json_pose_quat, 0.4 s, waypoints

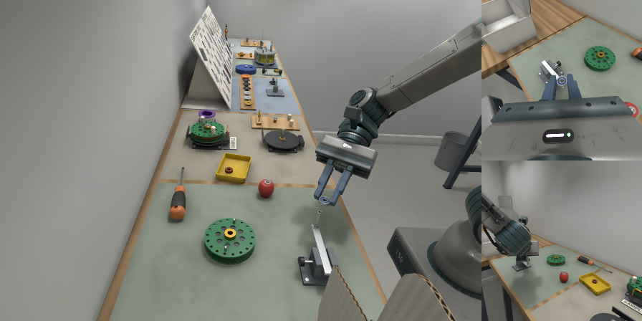R 420 -20 971, 47 69 -56, 83 -57 0, 21. Camera 615 439 1348, -4 -83 -55, -100 1 6
{"arm": {"position": [0.420, -0.020, 0.971], "rotation": [0.221, -0.781, -0.411, -0.415], "gripper": 0.021}}

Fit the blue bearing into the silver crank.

{"arm": {"position": [0.426, -0.011, 0.968], "rotation": [0.221, -0.782, -0.410, -0.414], "gripper": 0.000}}
